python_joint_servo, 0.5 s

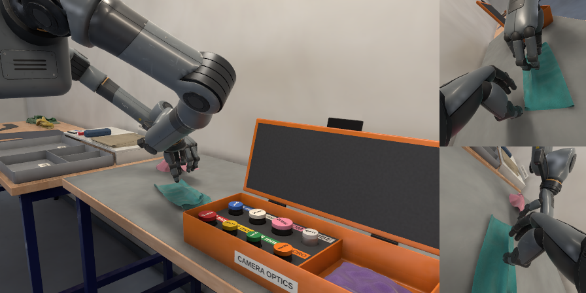R joints 45 47 -88 108 7 -36 49, 480 4 70, 19 -2 -98, 57 82 9, 40, tips 17 18 124, 26 75 124, 6 75 125, -13 40 67. L joints 59 44 -94 63 -33 36 88, 571 81 62, 0 -8 -100, -16 98 -8, 40, tips 17 -19 124, 26 -75 124, 6 -75 124, -13 -41 67. Torso joints 821. Camera -159 -885 397, 67 71 -21, 73 -68 0
right.servo_j([0.779, 0.816, -1.538, 1.877, 0.126, -0.628, 0.863])
right.gripper.move(0.040)
right.move_thumb(0.017, 0.018, 0.124)
right.move_index(0.026, 0.075, 0.124)
right.move_middle(0.006, 0.075, 0.125)
right.move_ring(-0.013, 0.040, 0.067)
left.servo_j([1.031, 0.772, -1.647, 1.094, -0.579, 0.636, 1.529])
left.gripper.move(0.040)
left.move_thumb(0.017, -0.019, 0.124)
left.move_index(0.026, -0.075, 0.124)
left.move_middle(0.006, -0.075, 0.124)
left.move_ring(-0.013, -0.041, 0.067)
torso.move(0.821)

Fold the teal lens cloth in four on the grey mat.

right.servo_j([0.972, 0.639, -1.688, 1.728, 0.297, -0.499, 0.649])
right.gripper.move(0.041)
right.move_middle(0.006, 0.076, 0.125)
right.move_ring(-0.013, 0.040, 0.066)
left.servo_j([1.065, 0.616, -1.677, 0.854, -0.581, 0.923, 1.310])
left.move_thumb(0.017, -0.019, 0.123)
